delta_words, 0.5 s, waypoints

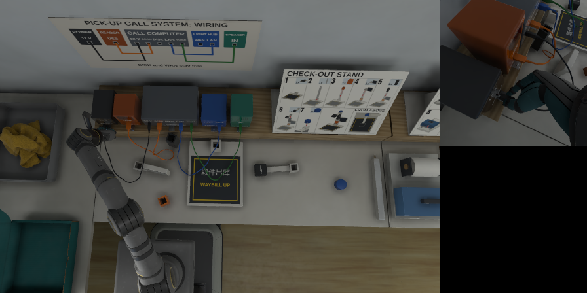R -453 1178 335, -47 74 48, 82 56 -7, 1, tips 14 29 104, 17 47 106, 6 38 53. Base. Camera 1314, 0 98 22, 100 0 0

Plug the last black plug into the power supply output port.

R up 1 near 2 tipaway 2 ccw 3 close 1t502506498i497491496m500500500 B500500500
